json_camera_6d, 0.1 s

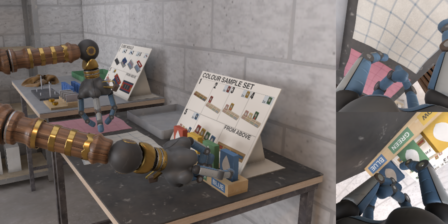R 133 149 1039, 83 15 53, 24 -97 -9, 0, tips 0 22 145, 42 0 179, 0 -23 106, -54 0 179. L -270 37 1477, 10 95 30, 22 28 -94, 94, tips 0 139 161, 27 0 179, 0 26 113, -27 0 179. Base. Camera 487, -1 -97 -26
{"right": {"position": [0.133, 0.149, 1.039], "rotation": [-0.503, -0.205, 0.840, 0.239, -0.967, -0.093], "gripper": 0.000, "thumb": [0.000, 0.022, 0.145], "index": [0.042, 0.000, 0.179], "middle": [0.000, -0.023, 0.106], "ring": [-0.054, 0.000, 0.179]}, "left": {"position": [-0.270, 0.037, 1.477], "rotation": [0.971, -0.161, 0.177, 0.217, 0.276, -0.936], "gripper": 0.094, "thumb": [0.000, 0.139, 0.161], "index": [0.027, 0.000, 0.179], "middle": [0.000, 0.026, 0.113], "ring": [-0.027, 0.000, 0.179]}, "base": [0.000, 0.000, 0.000]}

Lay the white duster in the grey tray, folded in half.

{"right": {"position": [0.102, 0.138, 1.047], "rotation": [-0.542, -0.109, 0.834, 0.251, -0.967, 0.037], "gripper": 0.000, "thumb": [0.000, 0.031, 0.134], "index": [0.042, 0.000, 0.179], "middle": [0.000, -0.025, 0.109], "ring": [-0.055, 0.000, 0.179]}, "left": {"position": [-0.270, 0.037, 1.477], "rotation": [0.971, -0.162, 0.177, 0.217, 0.276, -0.936], "gripper": 0.094, "thumb": [0.000, 0.138, 0.161], "index": [0.028, 0.000, 0.179], "middle": [0.000, 0.026, 0.114], "ring": [-0.027, 0.000, 0.179]}, "base": [0.000, 0.000, 0.000]}
